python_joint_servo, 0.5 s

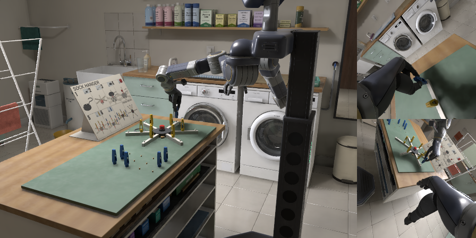R joints 107 43 -50 111 86 -116 -53, 271 -402 172, 0 0 -100, 71 71 0, 96, tips 15 -12 123, 21 106 124, 4 106 125, -13 107 122, -28 104 102. L joints -51 88 107 47 -63 -76 -94, 534 -154 108, -1 1 -100, 0 100 1, 3, tips 16 -34 124, 16 -59 125, 6 -45 64, -10 -42 57, -22 -41 52. Torso joints 614. Base. Camera -252 1441 603, 42 -86 -30, -90 -43 -1
right.servo_j([1.859, 0.754, -0.871, 1.944, 1.500, -2.017, -0.921])
right.gripper.move(0.096)
right.move_thumb(0.015, -0.012, 0.123)
right.move_index(0.021, 0.106, 0.124)
right.move_middle(0.004, 0.106, 0.125)
right.move_ring(-0.013, 0.107, 0.122)
right.move_little(-0.028, 0.104, 0.102)
left.servo_j([-0.882, 1.539, 1.868, 0.813, -1.094, -1.333, -1.641])
left.gripper.move(0.003)
left.move_thumb(0.016, -0.034, 0.124)
left.move_index(0.016, -0.059, 0.125)
left.move_middle(0.006, -0.045, 0.064)
left.move_ring(-0.010, -0.042, 0.057)
left.move_little(-0.022, -0.041, 0.052)
torso.move(0.614)
base.move(0.000, 0.000, 0.000)

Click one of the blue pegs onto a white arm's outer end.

right.servo_j([1.859, 0.754, -0.871, 1.944, 1.501, -2.017, -0.921])
left.servo_j([-0.873, 1.518, 1.877, 0.803, -1.074, -1.315, -1.651])
left.gripper.move(0.000)
left.move_thumb(0.016, -0.041, 0.122)
left.move_index(0.017, -0.052, 0.123)
left.move_little(-0.021, -0.041, 0.052)
